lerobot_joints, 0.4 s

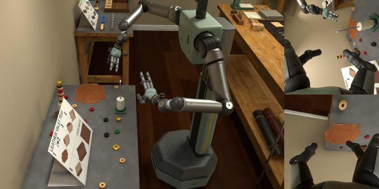R joints 91 56 -106 108 -58 -21 42, 592 -280 184, 41 4 -91, -9 100 0, 79, tips 0 -49 145, 23 102 130, 0 47 147, -23 103 129. L joints -11 48 17 111 -59 32 22, 477 240 308, 40 -91 -11, 22 21 -95, 56, tips 0 40 138, 23 -103 129, 0 -33 132, -23 -103 129. Torso joints 811. Base. Camera 799 1618 1291, -19 -79 -59, -98 21 4
{"right_j1.pos": 91.4, "right_j2.pos": 55.8, "right_j3.pos": -106.1, "right_j4.pos": 107.7, "right_j5.pos": -57.5, "right_j6.pos": -21.2, "right_j7.pos": 42.1, "right_grip.pos": 63, "right_thumb_x.pos": 0.0, "right_thumb_y.pos": -49.3, "right_thumb_z.pos": 144.7, "right_index_x.pos": 23.0, "right_index_y.pos": 102.3, "right_index_z.pos": 129.5, "right_middle_x.pos": 0.0, "right_middle_y.pos": 47.4, "right_middle_z.pos": 146.6, "right_ring_x.pos": -23.0, "right_ring_y.pos": 102.7, "right_ring_z.pos": 128.9, "left_j1.pos": -11.2, "left_j2.pos": 47.9, "left_j3.pos": 16.9, "left_j4.pos": 111.3, "left_j5.pos": -58.9, "left_j6.pos": 32.3, "left_j7.pos": 21.5, "left_grip.pos": 44, "left_thumb_x.pos": 0.0, "left_thumb_y.pos": 40.2, "left_thumb_z.pos": 138.3, "left_index_x.pos": 23.0, "left_index_y.pos": -102.8, "left_index_z.pos": 129.1, "left_middle_x.pos": 0.0, "left_middle_y.pos": -33.2, "left_middle_z.pos": 132.0, "left_ring_x.pos": -23.0, "left_ring_y.pos": -102.8, "left_ring_z.pos": 129.1, "t1.pos": 811.1, "forward.pos": 0.0, "left.pos": 0.0, "turn_left.pos": 0.0}

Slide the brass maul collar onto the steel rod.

{"right_j1.pos": 91.4, "right_j2.pos": 55.9, "right_j3.pos": -106.1, "right_j4.pos": 107.8, "right_j5.pos": -57.5, "right_j6.pos": -21.2, "right_j7.pos": 42.1, "right_grip.pos": 63, "right_thumb_x.pos": 0.0, "right_thumb_y.pos": -49.4, "right_thumb_z.pos": 144.8, "right_index_x.pos": 23.0, "right_index_y.pos": 101.6, "right_index_z.pos": 130.1, "right_middle_x.pos": 0.0, "right_middle_y.pos": 47.7, "right_middle_z.pos": 146.6, "right_ring_x.pos": -23.0, "right_ring_y.pos": 102.1, "right_ring_z.pos": 129.0, "left_j1.pos": 2.8, "left_j2.pos": 55.4, "left_j3.pos": -0.2, "left_j4.pos": 93.8, "left_j5.pos": -61.3, "left_j6.pos": 31.4, "left_j7.pos": 5.6, "left_grip.pos": 39, "left_thumb_x.pos": 0.0, "left_thumb_y.pos": 35.3, "left_thumb_z.pos": 132.8, "left_index_x.pos": 23.0, "left_index_y.pos": -102.8, "left_index_z.pos": 129.3, "left_middle_x.pos": 0.0, "left_middle_y.pos": -31.2, "left_middle_z.pos": 131.4, "left_ring_x.pos": -23.0, "left_ring_y.pos": -102.8, "left_ring_z.pos": 129.3, "t1.pos": 811.3, "forward.pos": -0.2, "left.pos": -0.1, "turn_left.pos": 0.0}
